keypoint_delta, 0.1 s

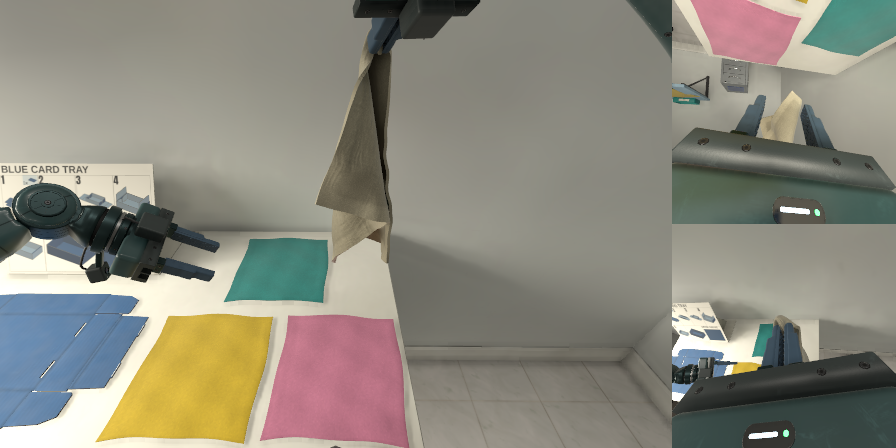R 52 21 395, -19 54 82, 97 -1 24, 4. L -216 334 365, 77 60 22, -14 -18 97, 50. Base. Head 0 35. Camera 1364, 0 58 81, 100 0 0

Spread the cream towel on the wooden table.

R500500500504500501496500499 L500500500 B500500500
